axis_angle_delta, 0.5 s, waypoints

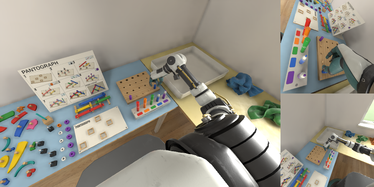R 437 -365 118, 0 2 -100, 50 86 2, 15, tips 15 26 124, 15 68 126, 6 43 74, -10 41 66, -21 39 59. Base. Head -29 54. Camera 69 -41 702, 50 -28 -82, -48 -88 1

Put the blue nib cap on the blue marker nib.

position: 3.6 -3.5 -3.5; rotation: -0.14 -0.01 -0.99 9.6; gripper: 1.5; index: 0.0 -0.1 0.0; middle: 0.0 0.0 0.0; ring: 0.0 0.0 0.0; little: 0.0 0.0 0.0
base: 0.0 0.0 0.0
head: 0.0 -0.1
